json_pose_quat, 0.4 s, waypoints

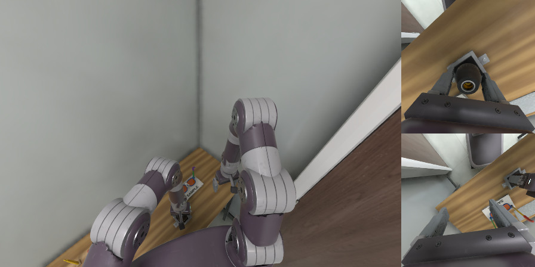R 322 -260 234, 0 0 -100, 0 100 0, 94. L 322 -25 43, 1 0 -100, 31 95 0, 64. Base. Camera 20 -28 947, 68 -23 -70, -33 -95 0
{"right": {"position": [0.322, -0.260, 0.234], "rotation": [0.001, 0.000, -1.000, -0.001], "gripper": 0.094}, "left": {"position": [0.322, -0.025, 0.043], "rotation": [0.003, 0.158, 0.988, 0.000], "gripper": 0.064}, "base": [0.000, 0.000, 0.000]}

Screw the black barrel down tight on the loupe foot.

{"right": {"position": [0.322, -0.260, 0.233], "rotation": [0.000, 0.000, -1.000, 0.000]}, "left": {"position": [0.321, -0.026, 0.042], "rotation": [0.004, -0.252, 0.968, 0.000]}}
